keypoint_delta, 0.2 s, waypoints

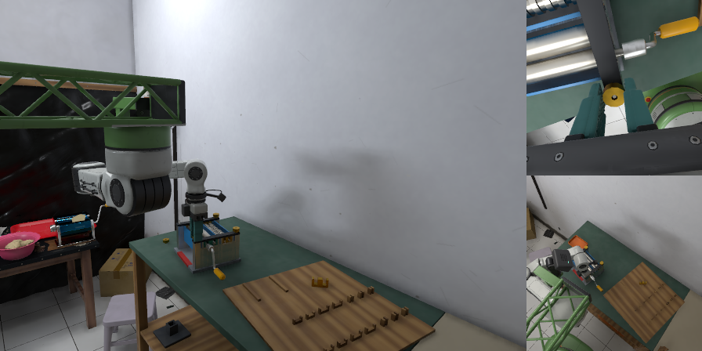R -212 435 1016, 0 100 -1, 50 -1 -87, 25. Base. Camera 569, 1 21 98, 100 -4 0

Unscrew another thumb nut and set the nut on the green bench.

R500499500509500477491501524 B500500500
